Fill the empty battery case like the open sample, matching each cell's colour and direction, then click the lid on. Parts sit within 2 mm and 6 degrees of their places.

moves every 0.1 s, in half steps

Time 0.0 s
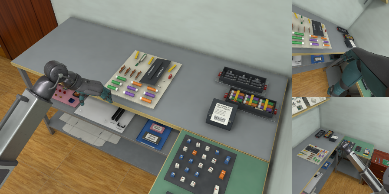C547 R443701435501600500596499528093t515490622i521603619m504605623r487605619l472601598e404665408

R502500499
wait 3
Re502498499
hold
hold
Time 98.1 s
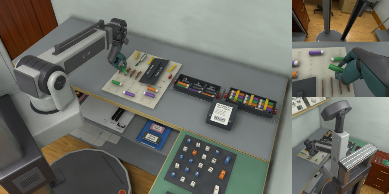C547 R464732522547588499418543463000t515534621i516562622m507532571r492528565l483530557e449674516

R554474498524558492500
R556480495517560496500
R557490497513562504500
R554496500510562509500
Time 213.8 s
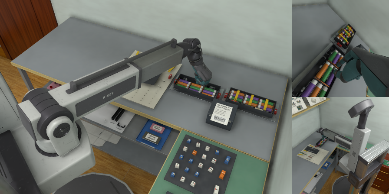C547 R563737496481598506587520456000t521536623i521563623m506536587r491531579l482532570e528679485

R429484560500502494500
R413486569498500493500
R401492572
R398498570498500496500
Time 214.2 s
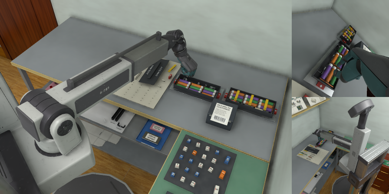C547 R545734510485599506588516455000t521536623i521563623m506536587r491531579l482532570e511677497

R395500564498500493500
R389500559498500493500
R389500553498500496500
R388500549498500496500
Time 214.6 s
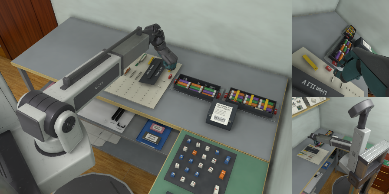C547 R525734522490599505589511455000t521536623i521563623m506536587r491531579l482532570e489678509

R385500544498500496500
R383500537498500496500
R380500531500502494500
R379500525500502494500
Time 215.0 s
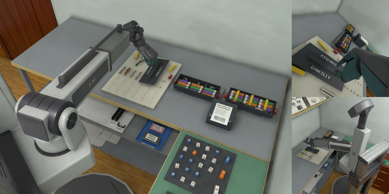C547 R500734531495600503589506455000t521536623i521563623m506536587r491531579l482532570e465679516

R379504520498500496500
R385510514498500496500
R401518507498500496500
R421522504
